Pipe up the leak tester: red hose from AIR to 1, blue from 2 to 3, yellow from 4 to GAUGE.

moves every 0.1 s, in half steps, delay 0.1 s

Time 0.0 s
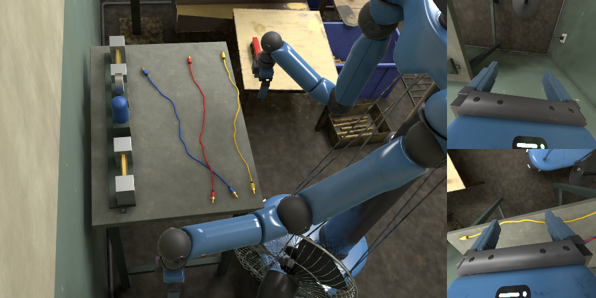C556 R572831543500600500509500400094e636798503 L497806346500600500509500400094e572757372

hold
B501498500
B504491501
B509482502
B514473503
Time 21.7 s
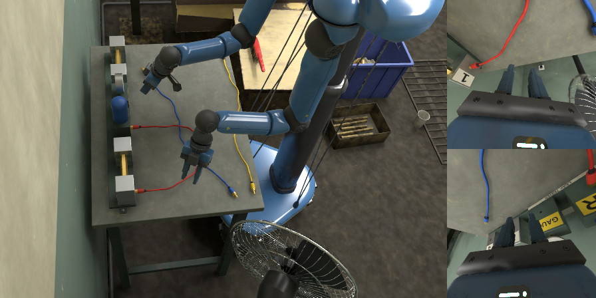C556 R462837538462591517460500409031e551793571 L508837439484590460593501464031e594798481

R500502547500522500500 L549502509500462500500
R500502547502520499500 L549504509502462499500
R498504548502522499500 L547504509502462499500
R498506548500522500500 L547506509500462500500
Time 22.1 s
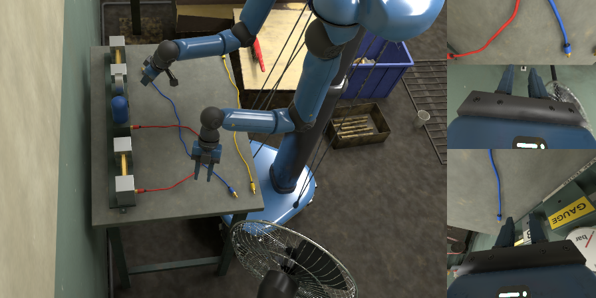C556 R462837550466591524443501418031e551794574 L520838441497590458600501496031e599797482

R500506547500520500500 L550508510500464500500
R500506547501522502500 L550508510502464499500
R500508547501522502500 L548508511502462499500
R500512547500522500500 L548510511500462500500
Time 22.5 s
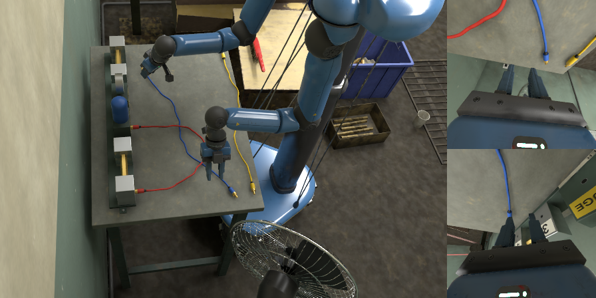C556 R462839560470591529431500428031e552794576 L531840444509591459597501524031e603797483

R499514546500522500500 L546512510500464500500
R498514544500520500500 L543516509502464499500
R499516538502518499500 L541520510502466499500
R499518530502516499500 L531518509500472500500
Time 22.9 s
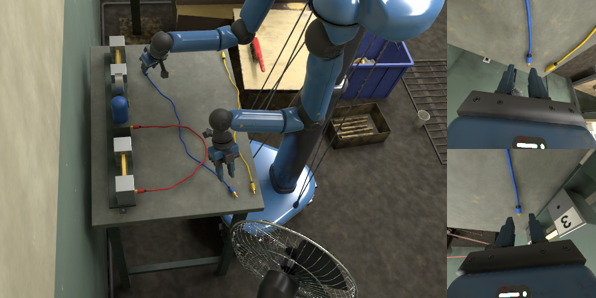C556 R461843570475591534420501440031e551794578 L541843446520591464587501550031e607796484

R498516519500512500500 L519516506500480500500
R500510509501508502500 L510514502500488500500
R501506502 L504508500500494500500
R500502500
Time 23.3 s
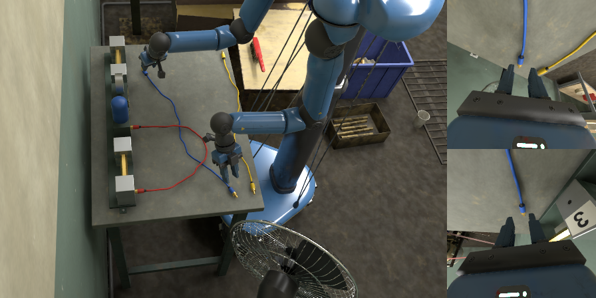C556 R461845573477590536416500445031e550794578 L544846447524591466581501559031e608796484

hold
hold
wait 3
L497500499
hold
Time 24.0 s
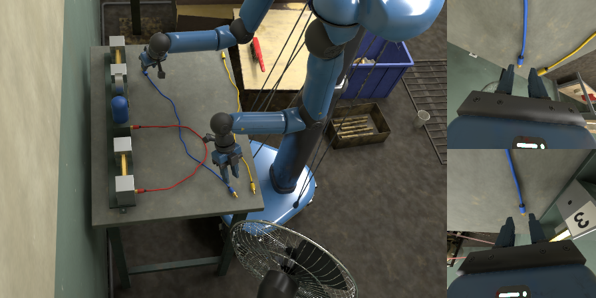C556 R461845573477590536416500445031e550794578 L544846447524591466581501559031e608796484

hold
L500500500
hold
R500502500 L500502500
R496514505 L502514495
R489530510497500499500 L505528488501500497500
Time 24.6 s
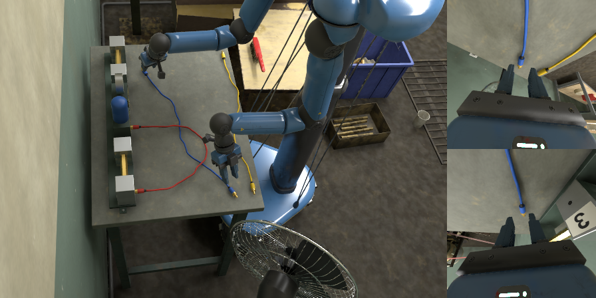C556 R461847573477590536416501445031e550794578 L543848446524591466581501559031e607796484

R487542514 L510538484
R486546516 L509542482
R488540515 L510540484
R491530513 L510530488
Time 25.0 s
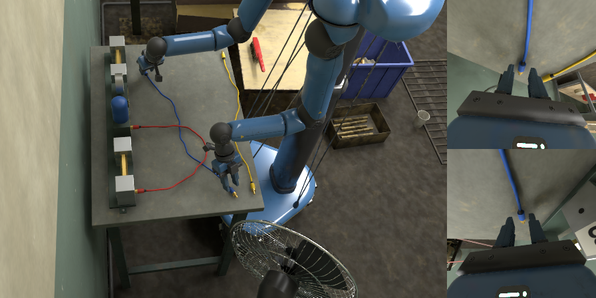C556 R458855576477591535416500445031e548793578 L545855443525591466581500559031e607796485

R496520509 L507520492
R497512504 L503512496
R498506501 L502504499
R500500500500502500500
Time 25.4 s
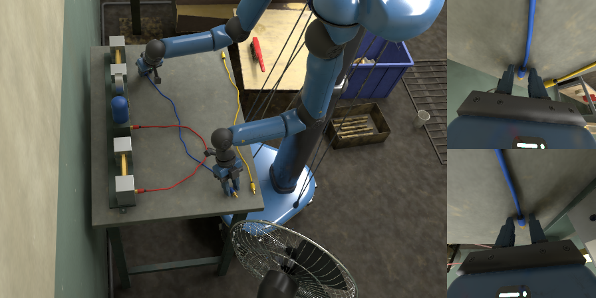C556 R457859577477591535416500445031e546793579 L546859441525591466581500559031e607796485

hold
hold
R500500500500500500469 L500500500499500498468
hold
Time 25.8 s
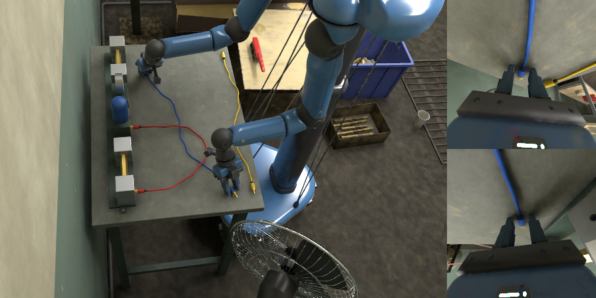C556 R457859577478591535416500446031e546792578 L546859441525591466581500559031e607796485

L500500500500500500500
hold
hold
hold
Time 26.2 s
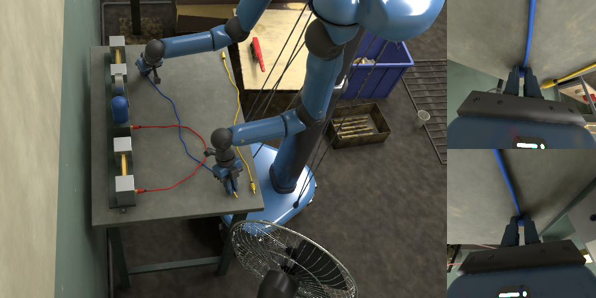C556 R457859578478591535416500446014e546792578 L546859441525591466581500559014e607796485

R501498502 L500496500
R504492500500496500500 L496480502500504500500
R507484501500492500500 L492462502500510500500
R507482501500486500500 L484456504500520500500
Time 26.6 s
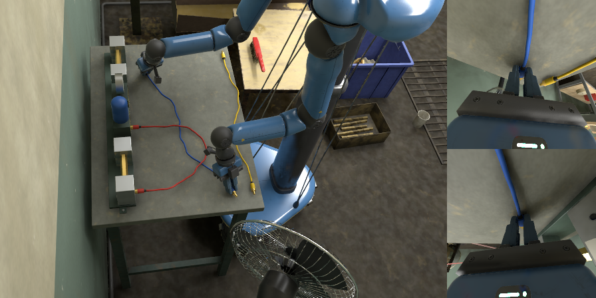C556 R457858578477591535418500443014e548793579 L545855441524591465583500556015e608796485

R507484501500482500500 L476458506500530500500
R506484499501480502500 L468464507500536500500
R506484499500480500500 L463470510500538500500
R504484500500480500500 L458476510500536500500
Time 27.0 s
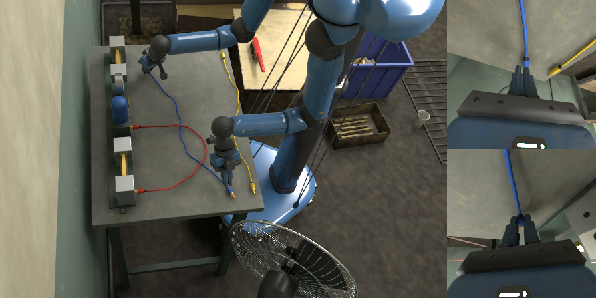C556 R459854578471591531427500432015e553795581 L539847443514591460594500533000e608796484

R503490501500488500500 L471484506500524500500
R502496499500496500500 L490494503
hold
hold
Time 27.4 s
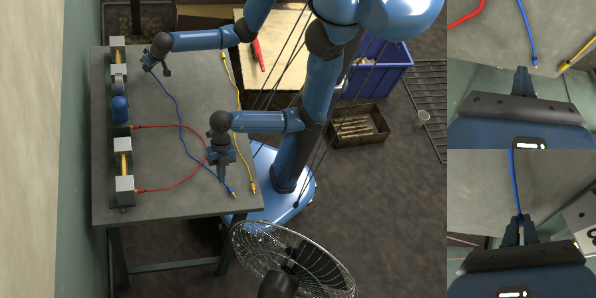C556 R459853577470591529431500428014e554795581 L535845444510591459597500522000e607796483

L504500500500496500532
L510502502500490500500
L514506502500486500500
L516508501500484500500
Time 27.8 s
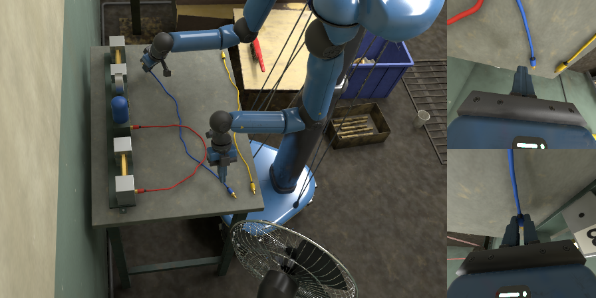C556 R459853577470591529431500428014e554795581 L537846444513591459596500529004e608796483

L517510498500480500500
L519514497500478500500
L519518497500474500500
L520524494500470500500
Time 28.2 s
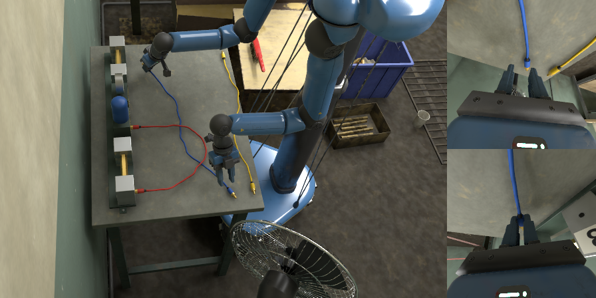C556 R459853577470591529431500428014e554795581 L541849444519591462590500545032e607796484

L518530491500474500500
L515532490500480500500
L511530490
L508528489
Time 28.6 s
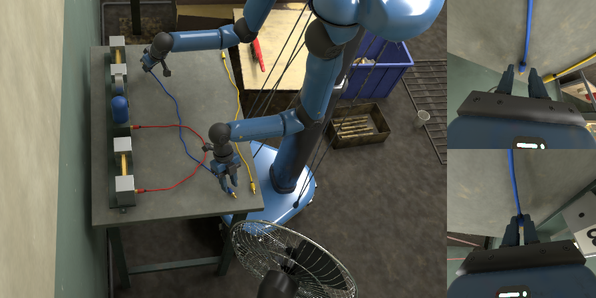C556 R459853577470591529431500428014e554795581 L544856442525591465582500558032e606796484

L507520492
L504512495
hold
hold
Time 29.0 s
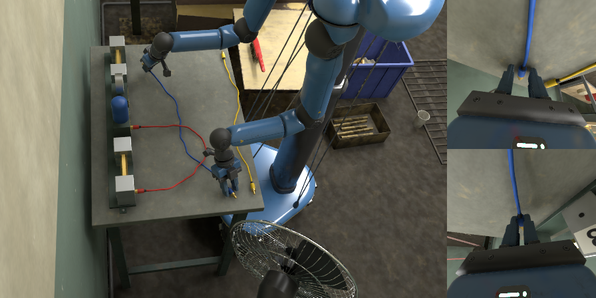C556 R459853577470591529431500428014e554795581 L545859441525591465582499557032e606796485

hold
L500500500501500502468
hold
hold
hold
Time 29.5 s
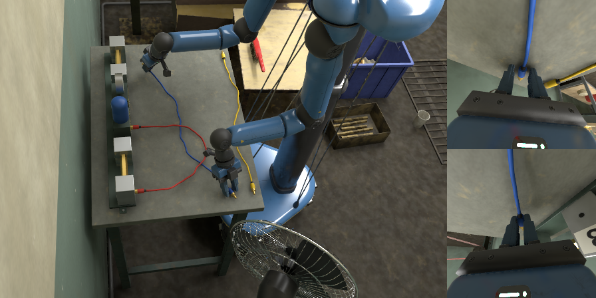C556 R459853577470591529431500428014e554795581 L545859440524591466582500557017e606796485

hold
hold
R502496499500498500500 L497488499500502500500
R504490500500496500500 L494468501500506500500
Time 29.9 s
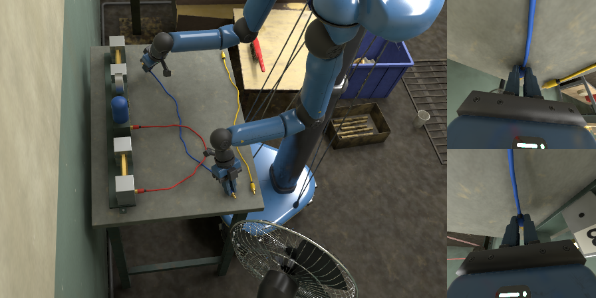C556 R459853577470591529431500428014e554795581 L545859440524591466582500557014e606796485

R507486501500492500500 L487456505500516500500
R507484501500486500500 L479456506499528498500
R507486501500484500500 L470460507499536498500
R504486500500484500500 L464466509500538500500
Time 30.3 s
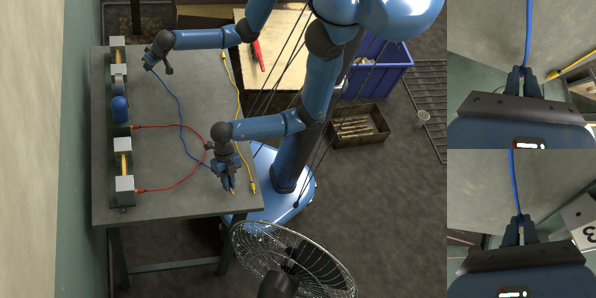C556 R461850577468591527437500422014e558796582 L541850441519591462590500543014e607796484

R504488500500482500500 L459472512500538500500
R506488499500482500500 L454476512500538500500
R506488499500482500500 L453478513501538502500
R506486499500484500500 L453482513501538502500
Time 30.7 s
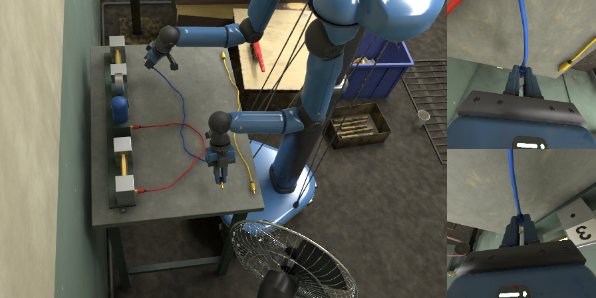C556 R462847577464591522448500415014e561796583 L532844444507591458599500516014e606796483

R506486499500484500500 L451484514500538500500
R505486497500482500500 L452486516500538500500
R504488498500482500500 L452490516501540502500
R504488500500484500500 L449492515501540502500
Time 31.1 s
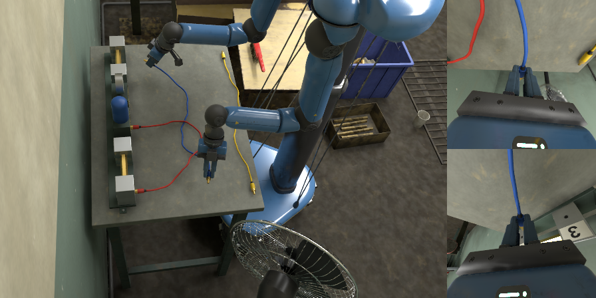C556 R463844577462591518458500409014e563797584 L522841447496591458599500490014e603797482

R505486497500484500500 L449492515500538500500
R502486495500482500500 L450494517500538500500
R496488493500482500500 L450496517500538500500
R492494493500484500500 L450496517500538500500
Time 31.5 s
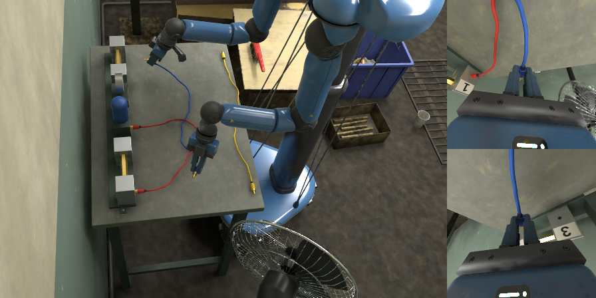C556 R464841576460591512472500404014e565797585 L510839450482591462591500458014e598797481

R489498492500484500500 L450498517501538502500
R487502493500484500500 L450498517501538502500
R487502493500482500500 L450500517500538500500
R489504492500482500500 L449502515500538500500
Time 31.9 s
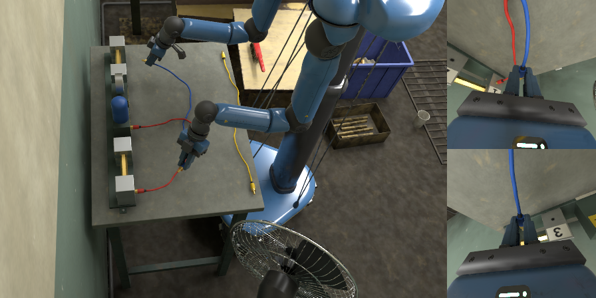C556 R461841574459591507484500401014e563797585 L498839454471591468574500433014e593798480

R487506493500484500500 L452502516500538500500
R487506493498484501500 L452504516501538502500
R490504494498482501500 L452506516501538502500
R490504494500482500500 L451506514500538500500
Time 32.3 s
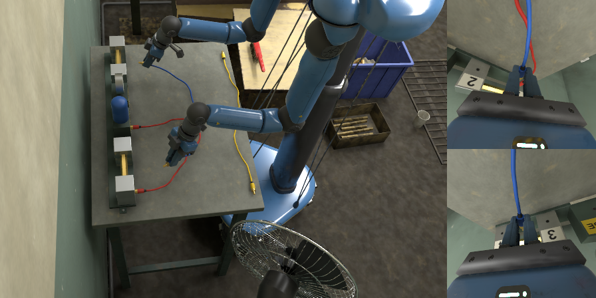C556 R458843573458591501498500400014e562797585 L487840457463590478552500414014e587797480

R488506495500484500500 L454508512500538500500
R488506495500486500500 L459508512500534500500
R491504496500486500500 L463508510500530500500
R494502496501488502500 L470508507500526500500
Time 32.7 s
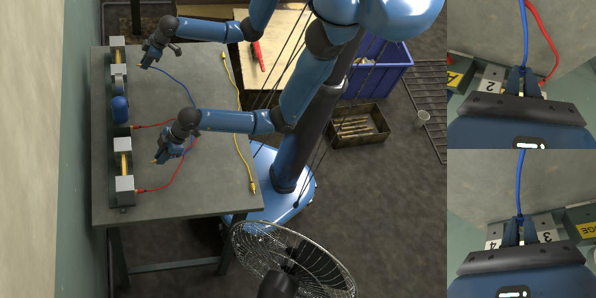C556 R456844572458591496510500400014e559796585 L477842460459591489527500404014e579797478

R495504496500492500500 L476508506500518500500
R495504496500496500500 L479508504
R495502498500498500500 L486506503
hold
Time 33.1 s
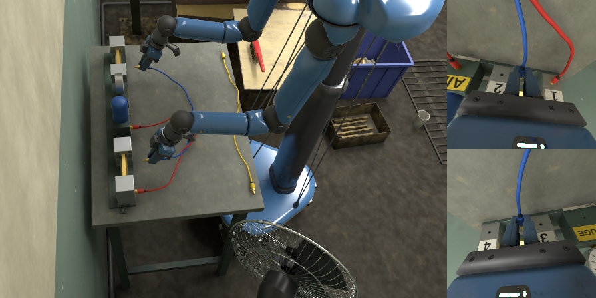C556 R455845571458591494515500401014e558796585 L472844461458591493516500401014e575796478

L498500501
hold
hold
hold
hold
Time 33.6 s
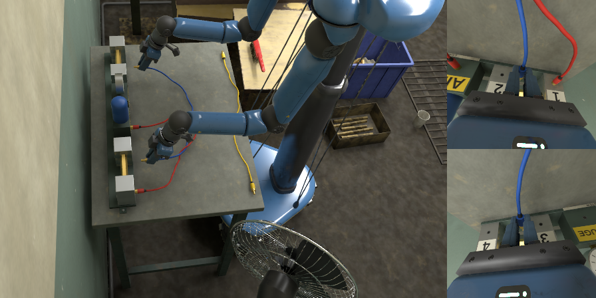C556 R454845571458591493515500401014e558796585 L471845461458590493516500401014e575796478

L502500499500502500500
hold
hold
hold
R497506481502500495500 L490506516
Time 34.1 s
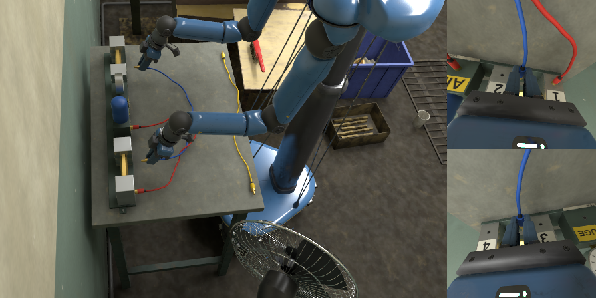C556 R454845571458591493515500401014e558796585 L472845461458590494515500401014e575796478

R493514463503500487500 L481516532
R488518454503500485500 L474522540
R485518454502500486500 L474522540
R485514463501500488500 L476514532
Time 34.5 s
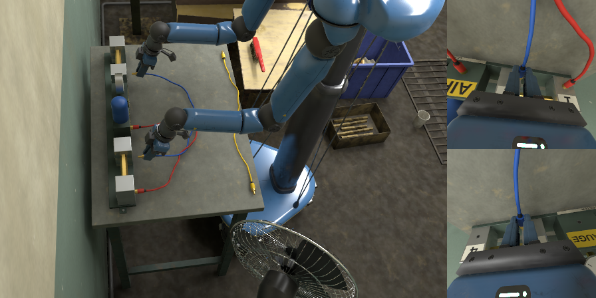C556 R452849562468595496515501401014e549794581 L466849469458590493515500401014e571795479

R485508476 L480508519
R487502488 L486502507
R488498495 L487498502
R487496497 L488498499
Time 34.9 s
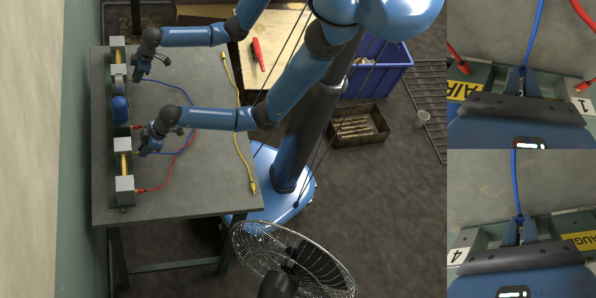C556 R449850558470595496515500401014e544792579 L463850472458590493515500401014e567794479

R488498499 L487498497
R491498500
R493498499
hold
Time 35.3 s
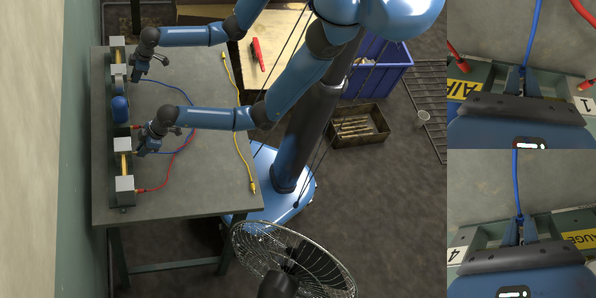C556 R448850558471596496515500401014e543791579 L462850471458591494515500401014e566794479

hold
R481498498 L483500497
R469500496 L470500495
R461500495 L462502492
R454500494 L455502491
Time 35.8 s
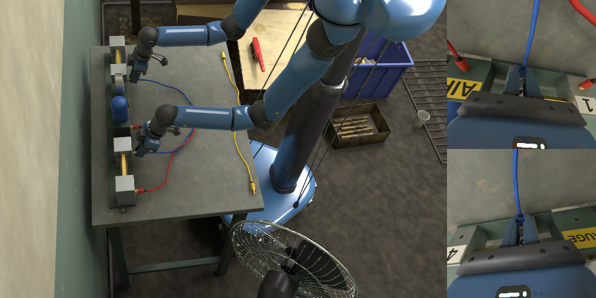C556 R447850558472596496515500401014e539790578 L460850471459591494515500401014e562792479

R446502492 L448502491
R442502492 L448504491
R447502493 L448504491
R452502493 L451504491
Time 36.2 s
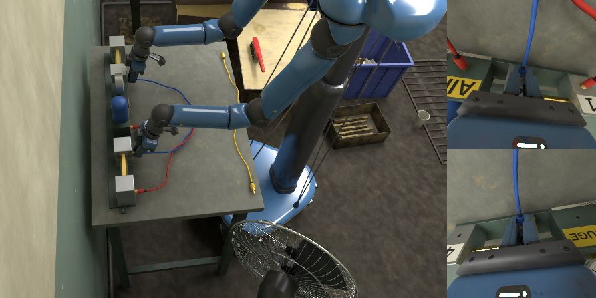C556 R445850558474596496515500401014e536788578 L459850471461592494515500401014e559791479

R466502495 L465502493
R483500497 L483502497
R498500501 L497500499499500507500
R507500501 L507500501
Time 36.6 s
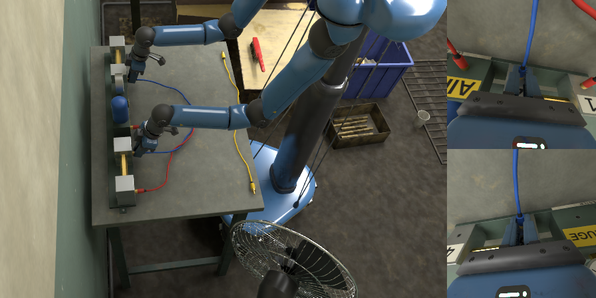C556 R445850558472596496515500401014e539790578 L459850471460591494516500401014e562793479

R507498501 L506500499
hold
R505498502500500500500 L504500500
hold
